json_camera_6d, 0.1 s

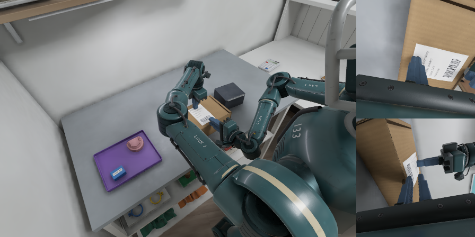R 148 13 805, -52 -45 72, -18 -77 -61, 13. L 83 -59 889, 7 67 74, 55 60 -58, 0. Base. Camera 717, -7 -67 -74
{"right": {"position": [0.148, 0.013, 0.805], "rotation": [-0.836, 0.447, -0.318, -0.179, -0.771, -0.611], "gripper": 0.013}, "left": {"position": [0.083, -0.059, 0.889], "rotation": [0.832, -0.449, 0.325, 0.550, 0.596, -0.584], "gripper": 0.000}, "base": [0.000, 0.000, 0.000]}

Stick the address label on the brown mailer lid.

{"right": {"position": [0.159, 0.031, 0.803], "rotation": [-0.837, 0.446, -0.317, -0.179, -0.771, -0.611], "gripper": 0.013}, "left": {"position": [0.083, -0.057, 0.892], "rotation": [0.832, -0.450, 0.325, 0.550, 0.594, -0.587], "gripper": 0.000}, "base": [0.000, 0.000, 0.000]}
